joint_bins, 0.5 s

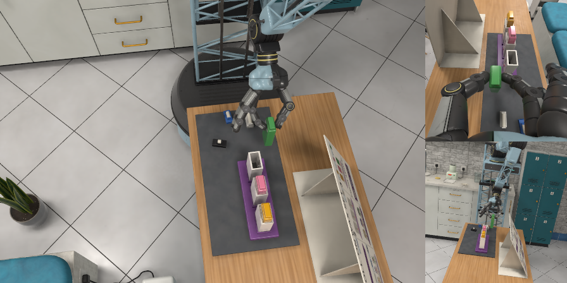R joints -19 69 -10 138 5 -72 106, 578 41 183, 74 0 -68, 1 -100 0, 20, tips 0 -24 175, 30 107 170, 0 19 178, -30 105 171. Torso joints 781. Camera 1148 -178 1229, -45 3 -89, 9 100 -1

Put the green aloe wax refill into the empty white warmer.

142 91 111 122 93 167 128 8 128 128 128 128 122 131 128 128 128 128 122 131 127
